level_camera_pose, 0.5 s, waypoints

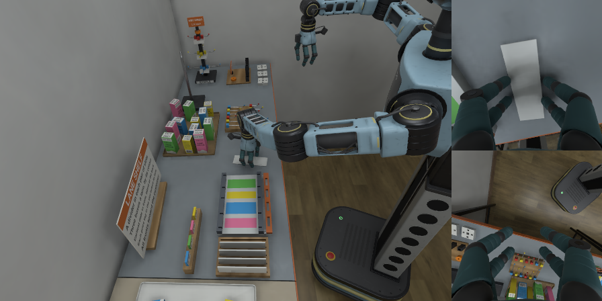R 293 600 1163, 0 100 0, 25 0 -97, 41, tips 19 -29 131, 19 29 131, -19 29 131, -19 -29 131. L 7 841 796, 0 100 -1, 38 1 93, 48, tips 18 32 131, 19 -32 131, -19 -33 131, -19 32 131. Base. Camera 1656, -8 70 71, 99 12 0
R573650541500600500525500403041t500500500i500500500m500500500r500500500 L502710449500600499538501593048t500500500i500500500m500500500r500500500 B500500500

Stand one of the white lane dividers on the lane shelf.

R573650541500600500525500403042i500501500m500501500r500499500 L503710450500600500573500569048i500499500
